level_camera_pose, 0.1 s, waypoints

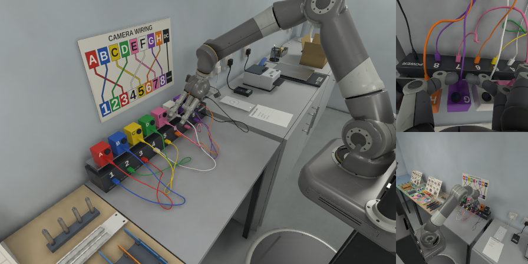R -29 563 915, -28 96 7, -51 -9 -85, 14, tips 0 -20 159, 30 118 163, 0 17 159, -30 120 162. Base. Camera 1558, 0 60 80, 100 -1 0
R493641479472596507449491415014t500500500i500500500m500500500r500500500 B500500500

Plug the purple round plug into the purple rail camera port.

R494635478472596506449491414020t500497499i500508494m500503501r500505495 B499500500
